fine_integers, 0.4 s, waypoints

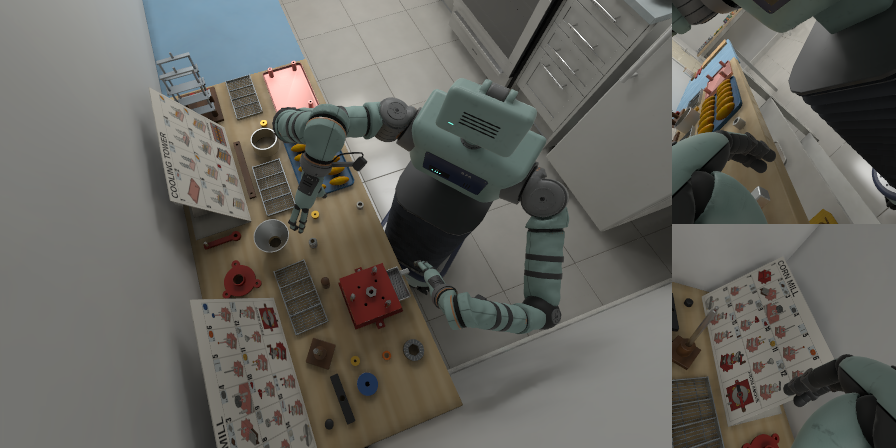R 518 -218 357, 0 0 -100, 100 0 0, 81, tips 13 -10 103, 18 89 104, 3 90 105. L 427 100 74, -5 -2 -100, 55 83 -5, 81, tips 13 21 98, 17 -99 98, 3 -100 99. Base. Camera 743 22 1047, -31 -24 -92, -55 83 -3
51767,-21768,35743,-22197,-22201,21,8060,1264,-1034,10330,1782,8898,10428,340,8962,10528,42656,10022,7415,-8946,-29632,562,8060,1300,2060,9764,1737,-9891,9774,341,-9975,9948,0,0,0

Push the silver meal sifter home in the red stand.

51764,-21750,35754,-22210,-22208,12,8060,1258,-1031,10331,1784,8896,10429,337,8960,10529,43083,9699,5319,-8949,-29620,537,8060,1359,2204,9697,1744,-9895,9819,347,-9953,9995,18,20,2
